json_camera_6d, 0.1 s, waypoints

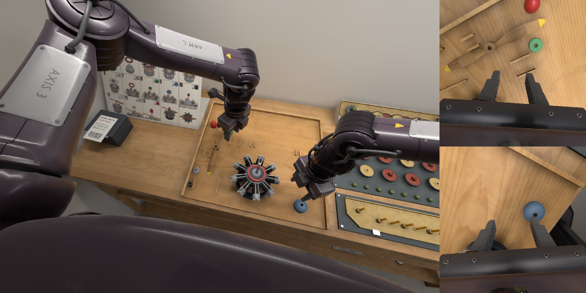R 254 132 601, -1 53 85, 29 81 -50, 57. L 44 -48 687, -2 50 87, 68 -63 38, 41. Base. Head 13 58. Camera 650, 0 -53 -85
{"right": {"position": [0.254, 0.132, 0.601], "rotation": [0.958, -0.241, 0.157, 0.288, 0.815, -0.503], "gripper": 0.057}, "left": {"position": [0.044, -0.048, 0.687], "rotation": [-0.735, -0.595, 0.324, 0.677, -0.630, 0.380], "gripper": 0.041}, "base": [0.000, 0.000, 0.000], "head": [0.228, 1.008]}

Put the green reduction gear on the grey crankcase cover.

{"right": {"position": [0.263, 0.165, 0.592], "rotation": [0.958, -0.242, 0.156, 0.288, 0.811, -0.510], "gripper": 0.057}, "left": {"position": [0.044, -0.066, 0.729], "rotation": [-0.794, -0.524, 0.307, 0.608, -0.678, 0.414], "gripper": 0.041}, "base": [0.000, 0.000, 0.000], "head": [0.219, 1.006]}
